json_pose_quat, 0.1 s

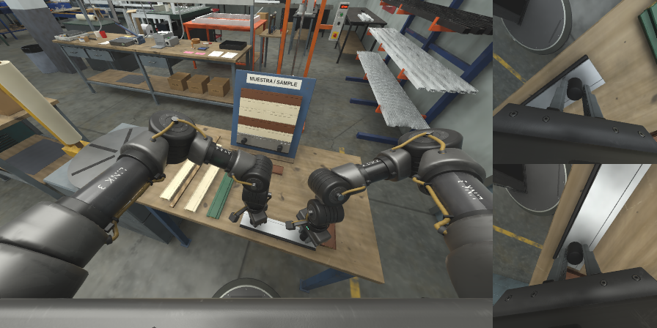R 333 -219 41, 0 -1 -100, 93 37 0, 28. L 394 -29 41, 0 0 -100, 93 37 0, 28. Base. Head 0 49. Camera 128 1 678, 66 0 -75, 0 -100 0
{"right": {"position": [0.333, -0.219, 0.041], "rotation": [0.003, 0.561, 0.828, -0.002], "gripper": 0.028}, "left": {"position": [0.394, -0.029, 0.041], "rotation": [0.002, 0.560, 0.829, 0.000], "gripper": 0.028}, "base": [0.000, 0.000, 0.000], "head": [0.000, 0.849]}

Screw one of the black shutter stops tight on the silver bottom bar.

{"right": {"position": [0.333, -0.219, 0.040], "rotation": [0.002, 0.750, 0.661, -0.003], "gripper": 0.000}, "left": {"position": [0.395, -0.029, 0.040], "rotation": [0.001, 0.750, 0.662, -0.001], "gripper": 0.000}}
